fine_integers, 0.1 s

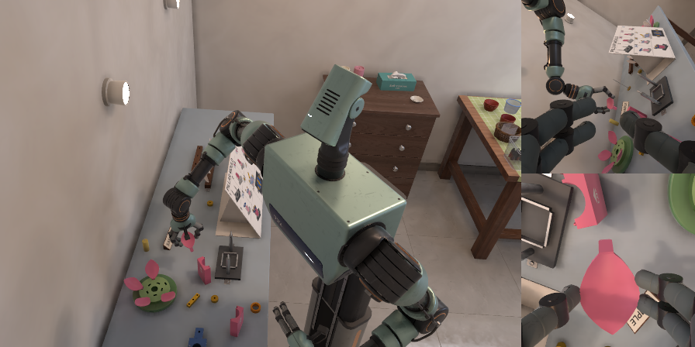R 225 -481 962, -16 -12 -98, 98 -17 -14, 45, tips 0 -31 145, 12 31 147, -12 31 146. L 141 17 1097, -15 -99 -8, -46 14 -88, 20, tips 0 19 145, 12 -18 147, -12 -18 146. Base. Camera 608 564 2192, -42 -64 -64, -86 51 5
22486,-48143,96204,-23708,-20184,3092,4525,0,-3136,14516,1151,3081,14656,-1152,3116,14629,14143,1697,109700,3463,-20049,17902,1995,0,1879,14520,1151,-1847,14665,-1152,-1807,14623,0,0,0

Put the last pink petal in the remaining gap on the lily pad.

22396,-48313,96128,-23703,-20187,3024,3075,0,-2704,14447,1152,2750,14545,-1151,2807,14621,14012,1500,109719,3463,-20106,17874,2001,0,1821,14511,1152,-1837,14671,-1151,-1797,14628,843,1366,-3
